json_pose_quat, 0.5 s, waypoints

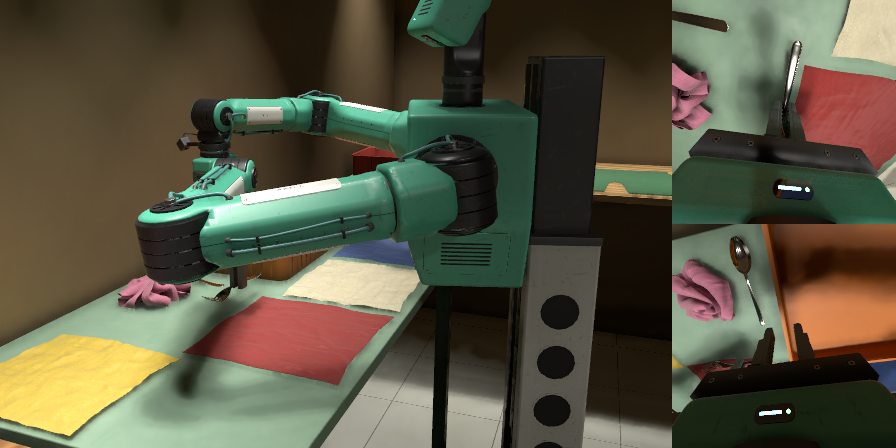R 566 -174 149, 0 1 -100, -26 -97 -1, 29. L 476 9 52, 0 0 -100, -96 27 0, 7. Base. Camera 139 1194 489, 11 -96 -26, -99 -12 -1
{"right": {"position": [0.566, -0.174, 0.149], "rotation": [0.004, -0.992, 0.130, 0.001], "gripper": 0.029}, "left": {"position": [0.476, 0.009, 0.052], "rotation": [0.002, -0.603, 0.798, 0.000], "gripper": 0.007}, "base": [0.000, 0.000, 0.000]}

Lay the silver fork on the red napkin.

{"right": {"position": [0.616, -0.126, 0.105], "rotation": [0.004, -0.992, 0.130, -0.001]}, "left": {"position": [0.408, 0.081, 0.052], "gripper": 0.005}}
